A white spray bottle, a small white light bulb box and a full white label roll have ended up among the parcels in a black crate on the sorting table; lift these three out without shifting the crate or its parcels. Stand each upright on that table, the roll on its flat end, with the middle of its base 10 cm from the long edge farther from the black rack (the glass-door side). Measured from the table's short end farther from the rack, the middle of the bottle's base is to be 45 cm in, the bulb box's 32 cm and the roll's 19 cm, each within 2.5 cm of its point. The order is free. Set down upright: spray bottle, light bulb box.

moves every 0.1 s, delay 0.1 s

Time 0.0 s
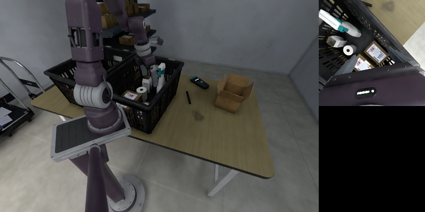C544 R489601404512599508552501415110e458488363

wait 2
R499500501501502500500
R498499502501506501500
R497499504502510501500e502500499
R497498506503515502500e503499498
R495498507504519502500e503499497
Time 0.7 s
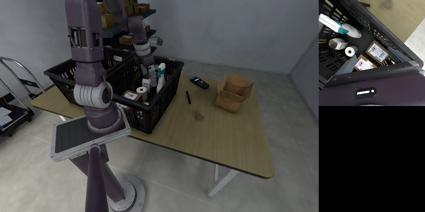C544 R488600405512599509543503410110e458488363

R494497508505522503500e502499497
R493497510506525504500e502499496
R492495511507528504500e502499496
R491495512507531505500e502498495
R490494513508534506500e503498495
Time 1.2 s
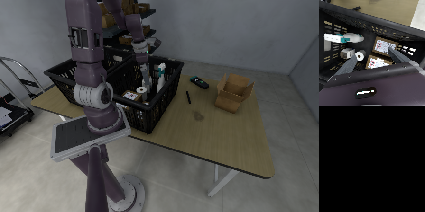C544 R485599409511598514502514401110e459487362

R489493514508536507500e503498494
R488493514508536508500e503498494
R488492514509537509500e502498494
R487492514509537510500e502498494
R487491514509537510500e502498494
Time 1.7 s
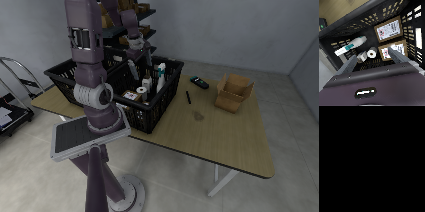C544 R479595416510597521442523422110e460487359

R487491514508536510500e502498494
R487490513508534511500e502498494
R487491512508533511500e501499494
R488491511507531511500e501499495
R488492510506527510500e501499496
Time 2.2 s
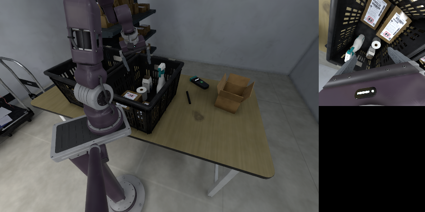C544 R473590423508595529405516473110e460486356

R489492509506524509500e501499496
R491493507505521508500e500499496
R493494506504517507500e500499497
R494496505503513506500e500500498
R496497503502509504500e500500499
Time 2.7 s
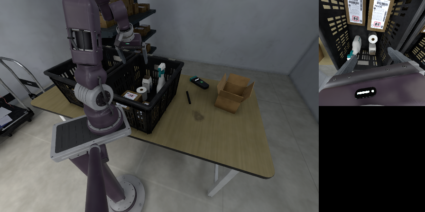C544 R468587427507594534401503511110e460485354

R498498501501505503500
hold
hold
hold
hold
Re508501499
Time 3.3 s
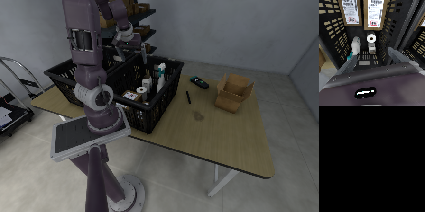C544 R468586427506593535401500517110e461485354

Re514501498
Re516502498
Re516502498
R500501500500500500486e518503499
R500505502e516504503
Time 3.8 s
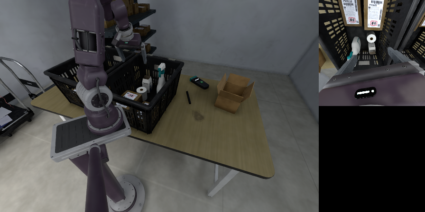C544 R468586427506593535401500517110e466486353

R500512504e511505509
R501524507501500500500e507507519
R501536510e507512530
R500546511e514519539
R500551510499499500500e529529543
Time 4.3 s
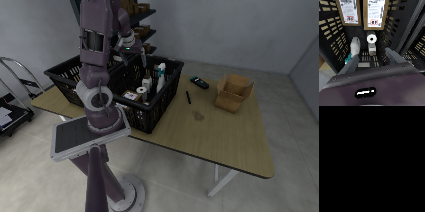C544 R468595430507593536402500517096e472489360

R500554511
R500555513
R500555515
R501551514
R501543511501499501500
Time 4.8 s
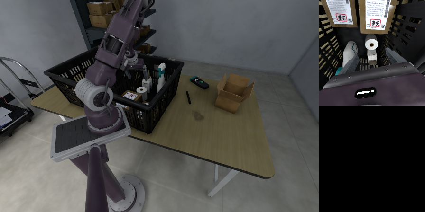C544 R468622436506594534401501517096e490510383

R501531508
R502519505501500500500
R501509502
hold
R500500500
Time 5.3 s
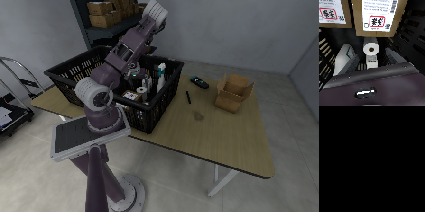C544 R468636440506593535401500516096e498526391

hold
hold
R501506502
R501513503
R501520504
R502522505
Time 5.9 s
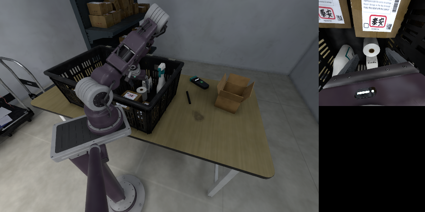C544 R469639440506593535401500516096e499529392

R502523505
R502523505
R501523505
R501522506
R501520506
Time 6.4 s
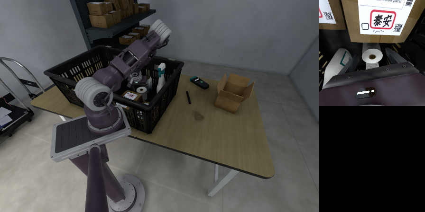C544 R469651443506593535401500516096e502541396

R501517505
R501511502
hold
hold
hold
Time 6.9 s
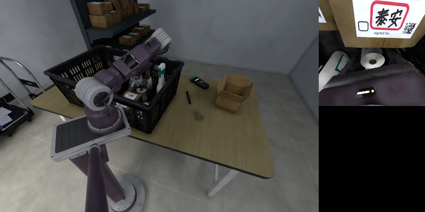C544 R470657445506593535401500516096e503549398

R500500500500500500469
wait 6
R500500500500500500493
hold
hold
R500493500
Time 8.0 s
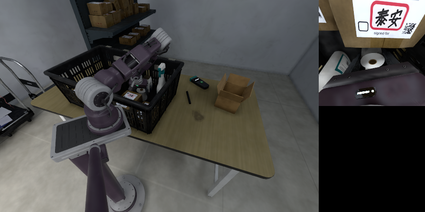C544 R470657445506593535401500516072e503549398

R500485500
R500474500
R501465500e491462492
R502454499e487450487
R503448498e483444482
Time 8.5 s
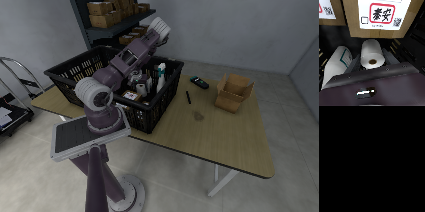C544 R470645444506593535401500516072e501539396

R505446496e480443477
R507446495e476444473
R509447493e472445469
R512447492
R514447491
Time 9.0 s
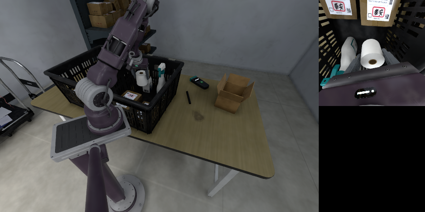C544 R473619441505593535401500516072e491511383

R515447491
R515447491
R514449489
R512453489
R510461491e504491471
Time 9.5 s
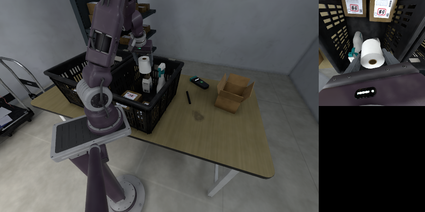C544 R481593436506593536401500516072e480494364

R508471494
R506480497
R503489499
hold
R500499500
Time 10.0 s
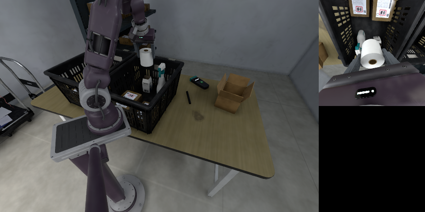C544 R484582434506593535401500516072e481491355

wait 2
R506499496500501500500
R513499490500502500500
R524499482500504500500
R533499475500507500500
R541500469500509500500
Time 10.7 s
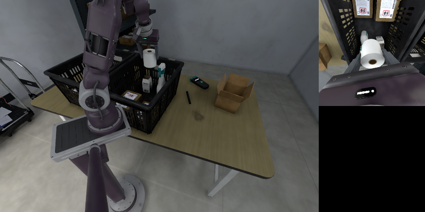C544 R490582429507593535402500520072e482490351

R545500465500511500500
R547500464499512499500e504498477
R548500463499513499500
R548501464500514499500
R548503463500515500500
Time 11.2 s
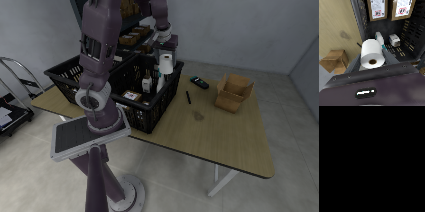C544 R513582412513593533408499538072e483489340

R548506463499516500500
R548510464499516499500
R547513464500517499500
R546515464500517499500
R546518465500517499500
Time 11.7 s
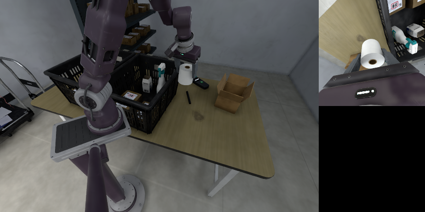C544 R537587394522593529421499562072e488490334

R545521465499517499500e521512498
R543525466499518500500
R542528467500518500500
R541530468500518499500
R540531470499517499500
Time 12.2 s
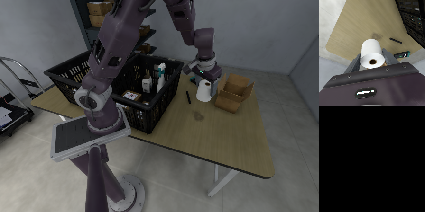C544 R558600377528593521443499582072e499497333

R539534470499517499500
R537536471500516499500
R537537470500515499500
R536536471499515499500
R536536472499514499500
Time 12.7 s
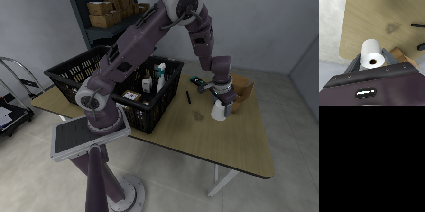C544 R577618362533594512467499595072e512508337

R537537472499513499500
R537537471500512499500e527541492
R536537471500511499500e526544488
R533540474500510499500e523546489
R529542478499508499500
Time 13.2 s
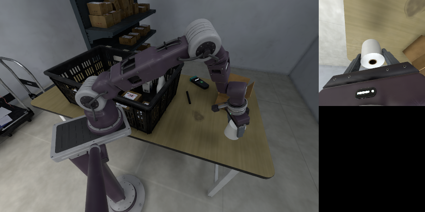C544 R595636348535594505488499599072e526528334

R520542485
R512538492
R505529498500500499500
R501519500
R500513501
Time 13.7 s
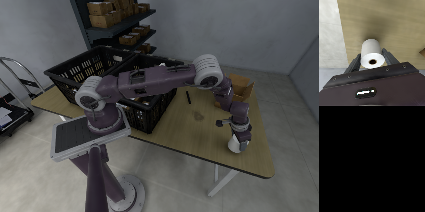C544 R602654343536593503493500600072e533547333

R500511501
R500506501
hold
R500500500
hold
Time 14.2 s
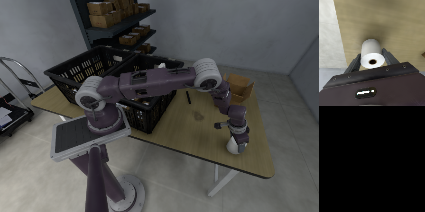C544 R602658343536593502493500600072e534551335

hold
R500500500500500500524
hold
hold
hold
hold
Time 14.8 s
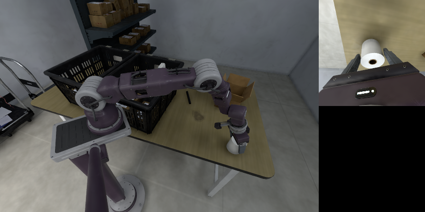C544 R602658343536593502493500600093e534551334

hold
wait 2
R499493500
R497484500
R493471503
R488462507
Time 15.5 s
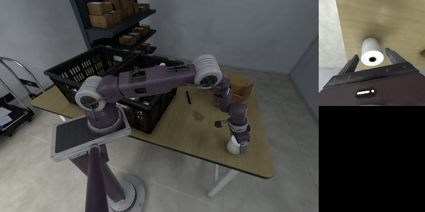C544 R601654343536593502493500600096e534548334

R480457514500498500500
R472457521500495501500
R467461528500493501500
R464466532500492501500
R462468534500491501500
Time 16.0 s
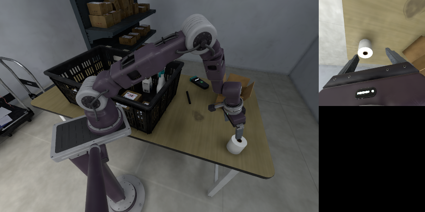C544 R589634352536593505487500599096e525526341

R461468535500490501500
R461468534499489501500
R461468535500488501500
R461468535500487501500e471471495
R461469535500487501500
